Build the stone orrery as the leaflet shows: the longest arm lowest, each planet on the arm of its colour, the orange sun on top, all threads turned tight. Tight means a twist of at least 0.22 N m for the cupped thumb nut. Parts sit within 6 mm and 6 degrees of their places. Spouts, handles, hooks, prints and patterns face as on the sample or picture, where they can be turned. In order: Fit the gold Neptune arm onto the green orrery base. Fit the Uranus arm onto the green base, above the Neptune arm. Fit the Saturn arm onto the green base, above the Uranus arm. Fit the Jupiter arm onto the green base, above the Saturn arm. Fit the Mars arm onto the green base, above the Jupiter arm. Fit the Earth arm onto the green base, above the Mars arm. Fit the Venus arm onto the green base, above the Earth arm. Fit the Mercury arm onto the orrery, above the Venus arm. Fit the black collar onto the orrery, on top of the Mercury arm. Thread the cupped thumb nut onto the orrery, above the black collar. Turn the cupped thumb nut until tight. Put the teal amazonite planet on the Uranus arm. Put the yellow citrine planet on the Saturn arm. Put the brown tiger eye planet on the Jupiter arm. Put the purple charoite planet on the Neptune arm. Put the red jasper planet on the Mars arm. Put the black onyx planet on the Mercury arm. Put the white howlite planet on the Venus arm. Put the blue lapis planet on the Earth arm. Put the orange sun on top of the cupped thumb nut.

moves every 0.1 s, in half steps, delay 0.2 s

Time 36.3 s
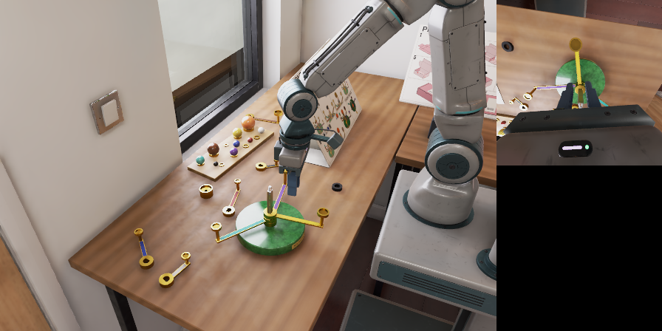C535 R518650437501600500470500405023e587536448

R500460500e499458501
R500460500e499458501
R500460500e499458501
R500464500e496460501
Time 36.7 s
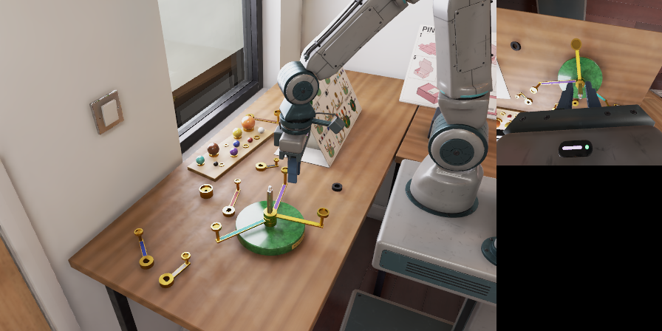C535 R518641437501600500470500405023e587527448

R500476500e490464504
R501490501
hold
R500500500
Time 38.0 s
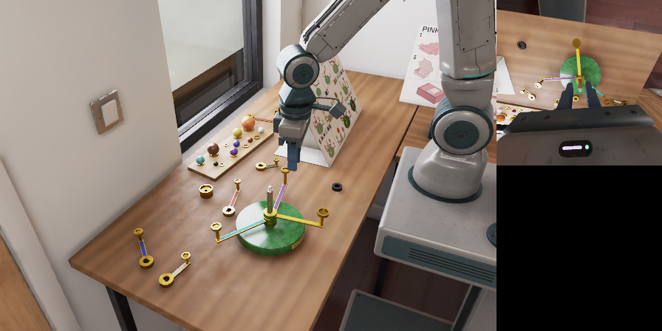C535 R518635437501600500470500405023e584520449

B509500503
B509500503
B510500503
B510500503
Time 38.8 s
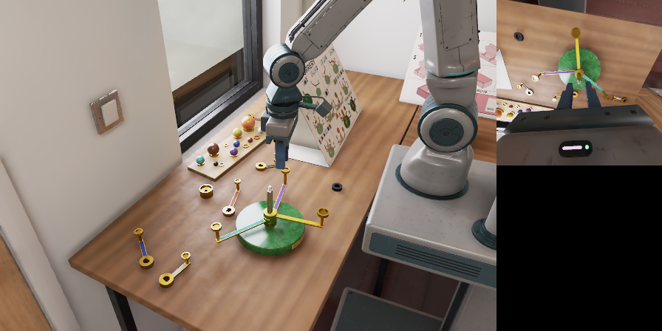C535 R510635439501600500471500404023e577520452

B509500502
B508500501
B506500501
B505500501
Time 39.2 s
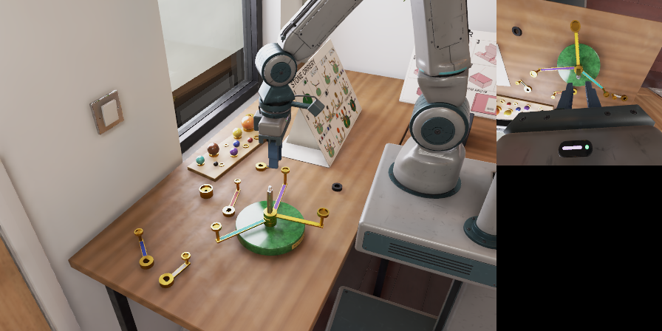C535 R507635440501600500472500404023e573520453

B504500501
hold
hold
hold
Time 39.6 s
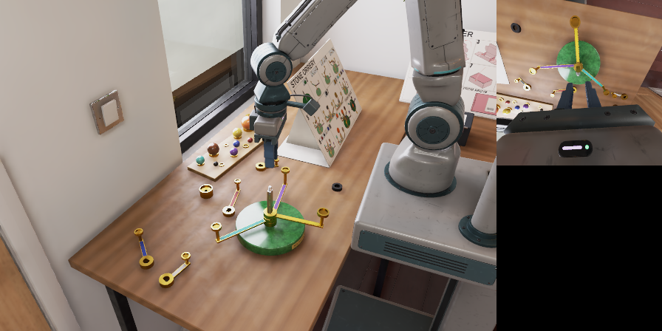C535 R505635440501600500472500404023e572520454

B501500500
B502500500
B503500500
B503500500
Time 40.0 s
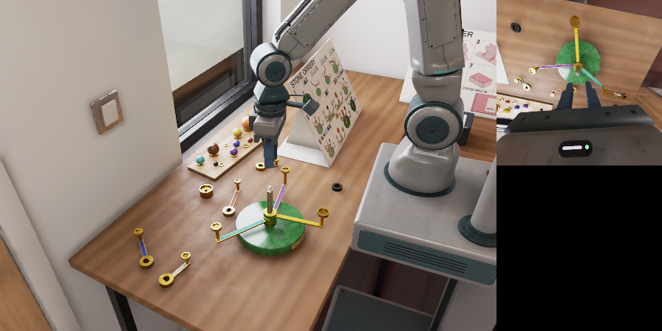C535 R505635440501600500473500404023e571520454

B503500501
B504500501
B504500501
B505500501
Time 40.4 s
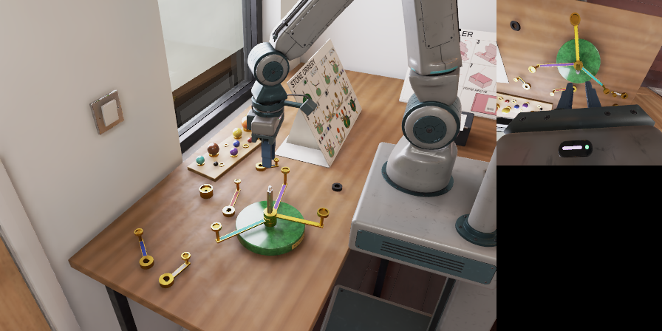C535 R504635441501600500473500404023e570520454

B505500502
B505500502
B505500502
B505500501
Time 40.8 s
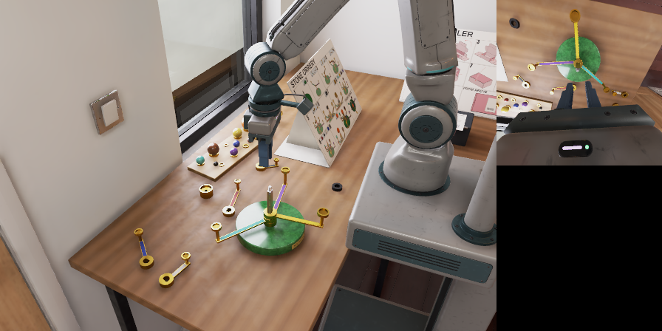C535 R502635441501600500473500404023e568520455

B505500501
B505500501
B506500501
B506500501
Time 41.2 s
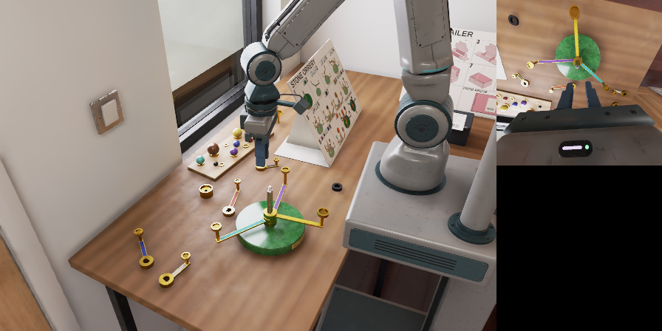C535 R500635442500600500473500404023e566520456

B505500501
B504500501
B504500501
R494502505 B496500499
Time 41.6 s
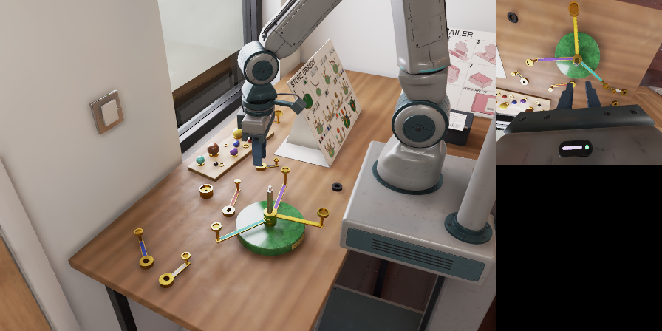C535 R498634442500600500474500404023e564520456

B489500497
B488500496
hold
hold
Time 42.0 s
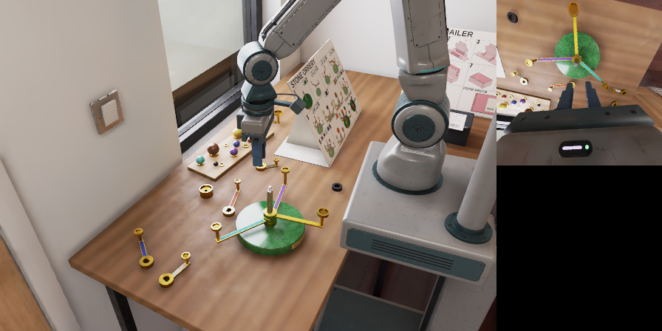C535 R500634441500600500474500404023e567520455

hold
hold
hold
hold
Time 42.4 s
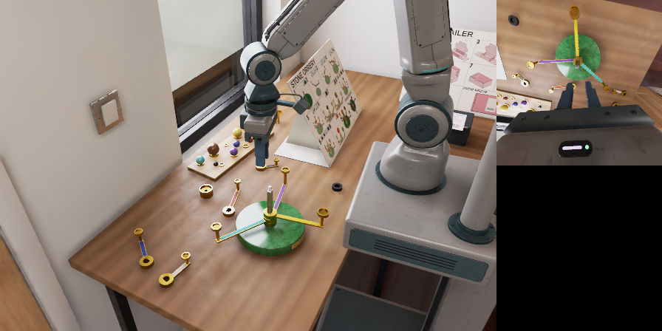C535 R500635442501600500473500404023e567520455

hold
hold
hold
hold
hold
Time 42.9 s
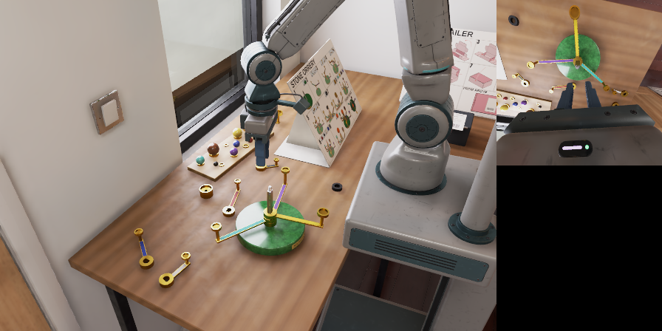C535 R500635442501600500473500404023e567520455

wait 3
E498498
E486481
E463451
E436418
E417393
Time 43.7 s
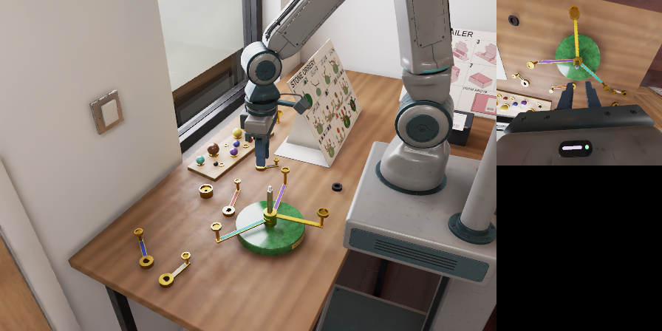C535 R500635442501600500473500404023e567520455

E412386
E422399
E446431
hold
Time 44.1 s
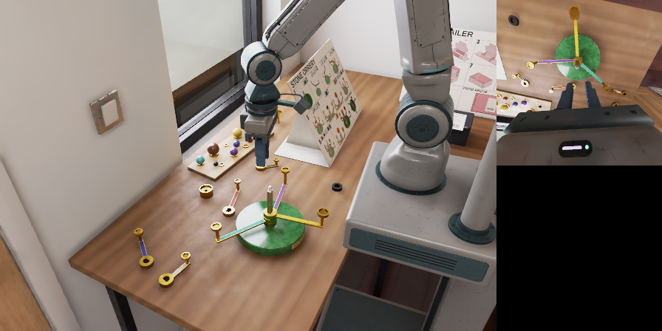C535 R500635442501600500473500404023e567520455

hold
hold
hold
hold
